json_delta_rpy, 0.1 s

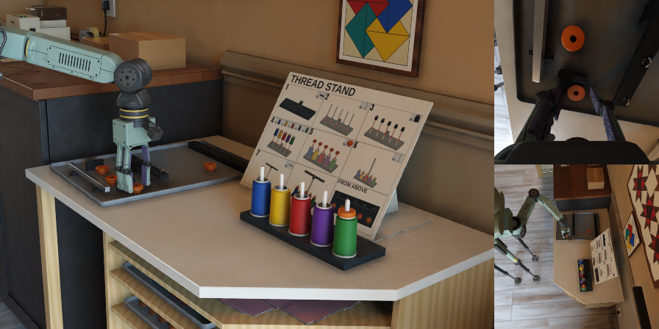R 614 48 30, 0 0 -100, 100 7 0, 48. Base. Camera -231 -1182 538, 67 68 -30, 72 -69 2

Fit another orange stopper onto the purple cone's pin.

{"arm": {"rotation": {"roll": 0.0, "pitch": 0.0, "yaw": 0.5}, "grip": 0.07}}
